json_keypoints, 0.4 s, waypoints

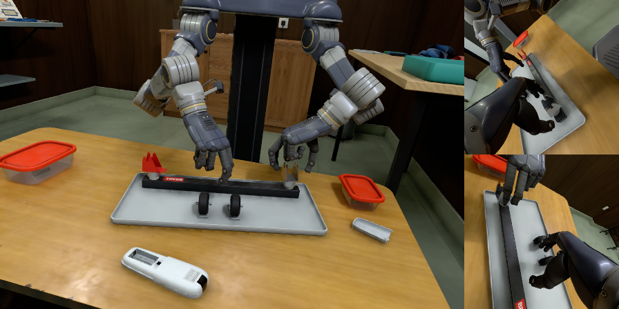R 564 -143 580, -6 -6 -100, 70 71 -8, 64, tips 15 7 125, 24 87 125, 6 86 125, -10 41 66, -21 39 59. L 528 59 589, 0 -1 -100, 14 99 -1, 63, tips 17 -8 124, 24 -87 126, 6 -85 125, -10 -40 61, -21 -39 56. Base. Camera 1195 -140 901, -91 7 -40, 4 100 8
{"right": {"points": [570.2, -135.6, 699.8, 533.9, -172.4, 583.6, 593.1, -112.7, 576.8], "thumb": [14.9, 7.2, 124.6], "index": [23.7, 86.7, 125.4], "middle": [6.3, 86.4, 125.2], "ring": [-9.8, 40.5, 66.1], "little": [-21.2, 38.9, 59.5]}, "left": {"points": [528.3, 60.5, 709.2, 534.2, 100.5, 588.9, 522.2, 18.5, 589.5], "thumb": [16.9, -8.1, 124.4], "index": [23.6, -87.0, 125.7], "middle": [5.7, -85.0, 124.9], "ring": [-10.2, -40.0, 61.2], "little": [-21.5, -39.1, 56.2]}, "base": [0.0, 0.0, 0.000]}

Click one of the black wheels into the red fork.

{"right": {"points": [603.3, -147.2, 699.9, 559.3, -160.5, 581.3, 640.5, -137.4, 578.6], "thumb": [15.2, 7.4, 124.3], "index": [23.7, 87.4, 125.6], "middle": [6.2, 86.6, 125.2], "ring": [-9.8, 40.6, 66.3], "little": [-20.9, 38.8, 59.4]}, "left": {"points": [528.0, 59.8, 727.6, 533.8, 100.5, 607.3, 521.5, 17.1, 608.0], "thumb": [15.3, -7.1, 124.4], "index": [23.9, -86.5, 125.6], "middle": [6.6, -86.3, 125.1], "ring": [-10.1, -39.2, 65.3], "little": [-21.5, -39.2, 59.0]}, "base": [0.0, -0.2, 0.000]}
